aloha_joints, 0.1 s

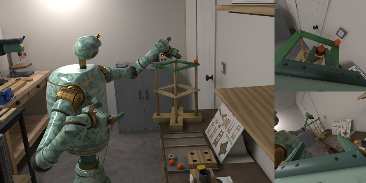R joints -13 48 58 119 -71 103 -62, 285 -362 488, 36 93 -7, 90 -37 -23, 110. L joints 66 59 -22 88 56 -117 -98, 531 629 520, 50 70 -51, 81 -58 -1, 29. Torso joints 413. Base. Camera 625 -1446 911, -19 94 -30, 98 18 -7
[1.159, 1.037, -0.377, 1.543, 0.980, -2.047, -1.708, 0.26, -0.220, 0.840, 1.016, 2.083, -1.238, 1.797, -1.090, 1.00, 0.413, 0.000, 0.000, 0.000]

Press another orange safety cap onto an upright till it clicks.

[1.160, 1.099, -0.378, 1.430, 0.918, -1.923, -1.780, 0.17, -0.220, 0.841, 1.015, 2.083, -1.239, 1.797, -1.090, 1.00, 0.413, 0.000, 0.000, 0.000]
